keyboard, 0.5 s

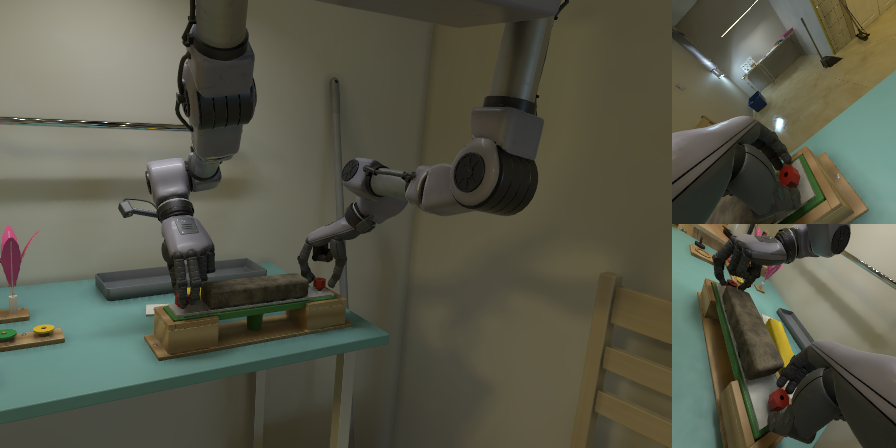R -8 336 1078, -5 100 7, -94 -7 34, 31, tips 15 23 124, 23 70 125, 5 70 125, -11 40 66, -27 37 59. L -247 337 931, 9 100 -3, -53 7 85, 32, tips 14 -23 124, 23 -70 125, 5 -70 125, -11 -40 66, -27 -38 59. Base. Camera 431, 1 20 98, 100 -7 0

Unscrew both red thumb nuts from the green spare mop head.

R> f3 x25 thumb 0 7 0 index -1 -9 0 middle 0 -8 0 L> f2 q1 x17 thumb 1 -7 0 index -1 10 0 middle 0 10 0
